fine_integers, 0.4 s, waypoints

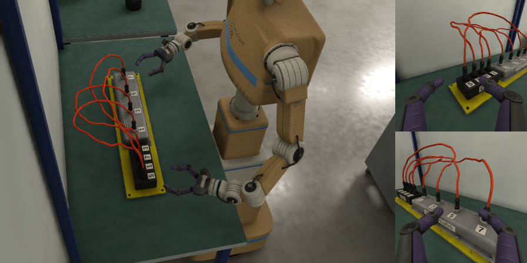R 386 -267 140, 85 51 -13, 52 -86 0, 68, tips 0 -43 146, 0 42 147. L 393 320 139, 84 -52 -13, -53 -85 0, 69, tips 0 43 146, 0 -42 146. Base. Camera 653 1211 1501, -23 -61 -76, -96 25 9
38589,-26738,13963,-20506,-5705,-17984,6848,0,-4310,14593,0,4199,14671,39291,32040,13937,20405,-5849,17938,6866,0,4312,14571,0,-4215,14637,0,0,0

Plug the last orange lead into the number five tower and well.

36129,-29397,15538,-20422,-5694,-18034,6924,0,-4349,14592,0,4277,14668,36852,34652,15467,20303,-5814,18004,7000,0,4364,14563,0,-4307,14633,-4,9,0
